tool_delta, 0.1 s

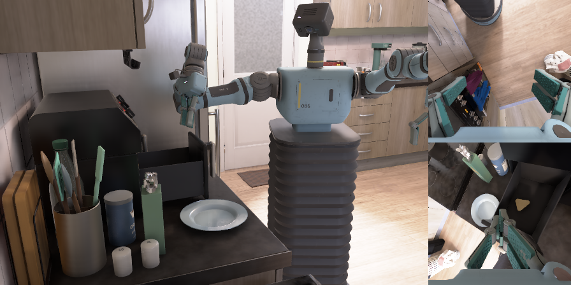R -85 249 1099, -11 85 -52, -67 32 67, 0. L 571 279 903, 0 100 0, 100 0 -5, 120. Camera 500, -1 28 96, 100 2 0

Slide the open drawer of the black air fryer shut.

R473475495506501517500 L500500500500500500500
